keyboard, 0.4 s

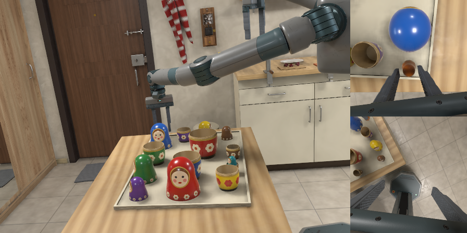R 360 150 1673, 0 100 0, 65 0 76, 128. L -118 547 1611, 1 100 0, -100 1 -6, 50. Base. Camera 1461, -3 29 96, 99 11 0

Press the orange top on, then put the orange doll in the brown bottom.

L> f2
